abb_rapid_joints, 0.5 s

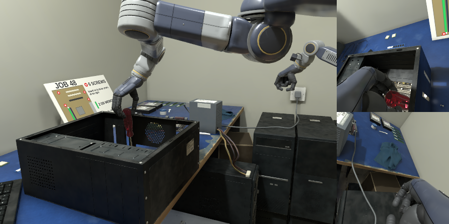R joints 69 60 -66 96 58 -77 4, 523 -341 192, 0 0 -100, 99 17 0, 8, tips 18 31 106, 18 63 108, 7 43 74, -10 40 66, -22 39 60. L joints 68 100 -105 92 68 -81 110, 479 456 184, 4 -9 -100, -17 -98 8, 22, tips 14 -29 124, 21 -69 125, 3 -65 125, -13 -62 121, -28 -65 109. Torso joints 664. Base. Camera -439 681 411, 90 -38 -24, -39 -92 -2
T_ROB_R: MoveAbsJ [69.2,60.5,-65.7,96.1,57.8,-77.2,3.9], vmax, fine, tool0;
T_ROB_R: g_MoveTo 7.6;
T_ROB_R: Set_thumb [17.9,30.6,106.4];
T_ROB_R: Set_index [17.9,63.3,108.2];
T_ROB_R: Set_middle [6.6,43.1,73.5];
T_ROB_R: Set_ring [-10.2,40.1,65.6];
T_ROB_R: Set_little [-21.7,38.9,59.7];
T_ROB_L: MoveAbsJ [67.6,100.3,-105.4,91.8,67.8,-80.7,110.0], vmax, fine, tool0;
T_ROB_L: g_MoveTo 22.3;
T_ROB_L: Set_thumb [14.1,-29.5,124.0];
T_ROB_L: Set_index [20.5,-68.5,124.7];
T_ROB_L: Set_middle [3.2,-65.1,125.1];
T_ROB_L: Set_ring [-12.9,-62.2,121.4];
T_ROB_L: Set_little [-27.9,-65.0,108.9];
Set_torso [663.5];
Set_base [0.0,0.0,0.0];

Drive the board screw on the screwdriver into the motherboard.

T_ROB_R: MoveAbsJ [69.0,60.5,-65.7,95.9,57.8,-77.2,3.9], vmax, fine, tool0;
T_ROB_R: g_MoveTo 7.7;
T_ROB_R: Set_thumb [18.0,30.5,106.4];
T_ROB_R: Set_index [17.0,63.5,108.1];
T_ROB_R: Set_middle [5.8,43.1,73.4];
T_ROB_R: Set_ring [-10.3,39.9,65.1];
T_ROB_R: Set_little [-21.3,38.8,59.3];
T_ROB_L: MoveAbsJ [85.1,100.1,-107.1,100.6,63.3,-44.3,64.3], vmax, fine, tool0;
T_ROB_L: g_MoveTo 7.4;
T_ROB_L: Set_thumb [20.1,-65.5,108.0];
T_ROB_L: Set_index [19.9,-41.1,113.8];
T_ROB_L: Set_middle [4.5,-54.5,120.2];
T_ROB_L: Set_ring [-12.9,-62.6,121.4];
T_ROB_L: Set_little [-27.8,-65.6,108.9];
